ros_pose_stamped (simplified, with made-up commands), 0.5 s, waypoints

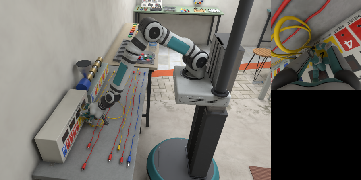R 682 221 46, 68 -3 -73, 73 -3 68, 38, tips 0 28 100, 11 -1 144, 16 22 107, -16 21 108, -11 -2 144. Base. Camera 290 1096 872, 9 -82 -56, -99 -11 0
pose: {position: {x: 0.6818, y: 0.2207, z: 0.0462}, orientation: {x: 0.671, y: 0.645, z: 0.252, w: 0.267}}
gripper: {position: 0.0383}
thumb: {thumb_x: 0.0000, thumb_y: 0.0280, thumb_z: 0.0996}
index: {index_x: 0.0111, index_y: -0.0007, index_z: 0.1440}
middle: {middle_x: 0.0156, middle_y: 0.0215, middle_z: 0.1074}
ring: {ring_x: -0.0163, ring_y: 0.0214, ring_z: 0.1078}
little: {little_x: -0.0110, little_y: -0.0022, little_z: 0.1437}
base: {forward: 0.0000, left: 0.0000, turn_left: 0.000}

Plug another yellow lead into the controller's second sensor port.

pose: {position: {x: 0.6913, y: 0.2205, z: 0.0477}, orientation: {x: 0.676, y: 0.642, z: 0.248, w: 0.263}}
gripper: {position: 0.0385}
thumb: {thumb_x: 0.0000, thumb_y: 0.0278, thumb_z: 0.1002}
index: {index_x: -0.0071, index_y: 0.0012, index_z: 0.1325}
middle: {middle_x: 0.0160, middle_y: 0.0214, middle_z: 0.1078}
ring: {ring_x: -0.0163, ring_y: 0.0215, ring_z: 0.1079}
little: {little_x: 0.0065, little_y: 0.0008, little_z: 0.1321}
base: {forward: 0.0000, left: -0.0005, turn_left: 0.000}
